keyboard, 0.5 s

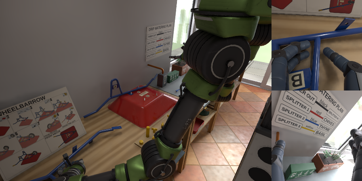R 340 389 1375, -34 -1 94, 75 -61 26, 126, tips 0 -75 146, 12 74 147, -12 74 147. L -304 704 546, -50 55 66, 78 -5 63, 26, tips 0 22 146, 12 -21 147, -12 -22 147. Base. Camera 730, 0 48 88, 100 -1 0

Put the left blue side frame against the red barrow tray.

L> x20 thumb 0 -8 0 index 0 7 0 middle 0 7 0
